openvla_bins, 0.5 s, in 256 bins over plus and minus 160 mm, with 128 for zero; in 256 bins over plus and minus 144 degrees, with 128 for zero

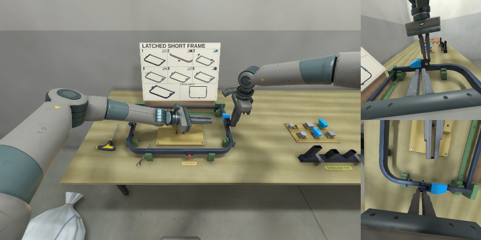R 268 17 756, 0 70 71, 0 -71 70, 8. L 147 2 760, 95 5 30, 17 71 -68, 9. Base. Head 0 45. Camera 638, 0 -70 -71

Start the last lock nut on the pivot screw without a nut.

128 128 128 128 128 128 0 157 138 129 128 139 126 0 128 128 128 128 128
